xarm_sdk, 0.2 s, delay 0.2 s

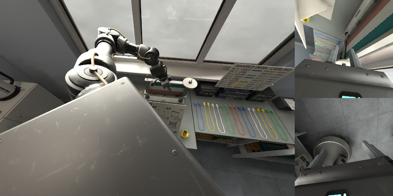R 59 -402 654, 0 0 -100, -71 -71 1, 110. L 496 348 1041, 45 -24 -86, 48 88 1, 34. Base. Head 55 57. Camera 91 58 1607, 32 45 -83, 82 -58 0
right.set_servo_cartesian([59.3, -401.7, 654.0, 179.7, 0.1, -45.0])
right.set_gripper_position(850)
left.set_servo_cartesian([495.6, 348.1, 1040.8, 179.6, 30.4, 151.0])
left.set_gripper_position(266)
base.move(0.0, 0.0, 0.0)
head.move(54.9, 56.6)

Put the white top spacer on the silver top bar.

right.set_servo_cartesian([59.3, -401.5, 654.0, 179.7, 0.1, -45.0])
left.set_servo_cartesian([408.7, 388.3, 1008.0, 180.0, 30.3, 139.4])
